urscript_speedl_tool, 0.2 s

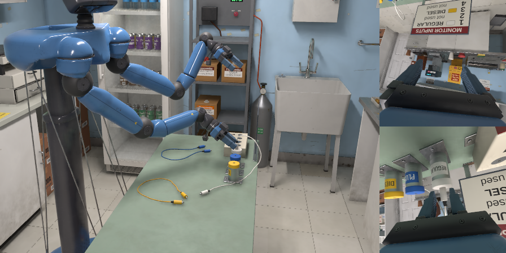R 220 707 1733, 76 57 -31, 38 0 93, 34. L 246 386 2024, 71 57 -42, 51 0 86, 94. Base. Camera 815, 0 34 94, 100 -1 0

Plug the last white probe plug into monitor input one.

speedl(in_tool([0.007, 0.000, -0.017, 0.00, 0.00, 0.00]), a=5) # right
rq_move(164) # right
speedl(in_tool([0.007, -0.014, 0.010, 0.00, 0.00, 0.00]), a=5) # left
rq_move(0) # left
set_base([0.000, 0.000, 0.00])
